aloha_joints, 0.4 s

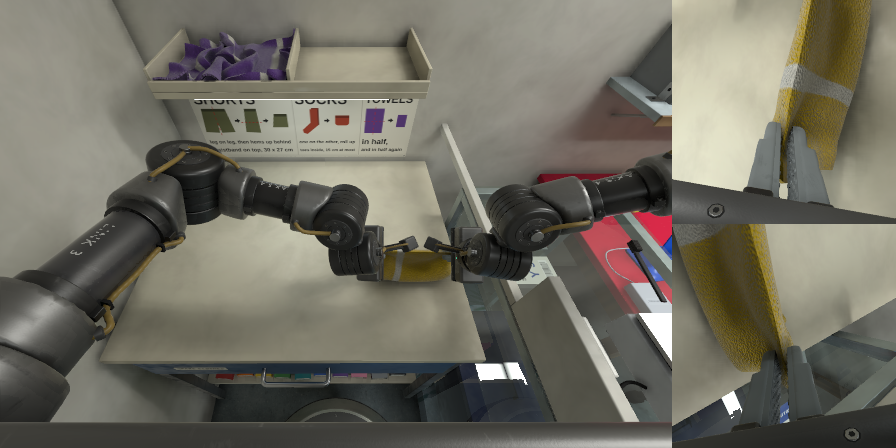R joints 92 39 -124 128 -57 -52 -98, 488 -268 260, 56 0 -83, 83 -2 56, 8. L joints 78 -2 -102 101 -60 -49 84, 490 -106 263, 52 -35 -78, -83 2 -56, 8. Torso joints 803. Base. Head 0 52. Camera 126 -1 831, 62 0 -78, 0 -100 0
[1.354, -0.031, -1.782, 1.763, -1.054, -0.860, 1.467, 0.07, 1.606, 0.687, -2.172, 2.240, -0.993, -0.910, -1.713, 0.07, 0.803, 0.000, 0.000, 0.000, -0.001, 0.900]

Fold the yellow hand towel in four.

[1.313, -0.057, -1.776, 1.818, -1.159, -0.866, 1.596, 0.04, 1.583, 0.660, -2.207, 2.318, -1.063, -0.925, -1.581, 0.04, 0.803, 0.000, 0.000, 0.000, 0.000, 0.899]
